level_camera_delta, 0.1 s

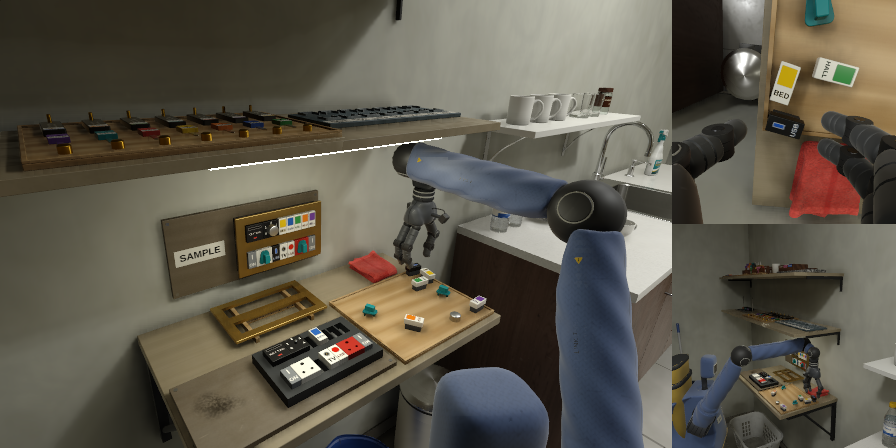R 251 528 1068, 0 100 1, -77 0 -64, 74, tips 0 -49 176, 15 47 178, -15 47 178. Base. Camera 602, 1 38 93, 100 -2 0

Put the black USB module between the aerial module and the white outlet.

R500503500500500500498t500503500i500498500m500498500 B500500500
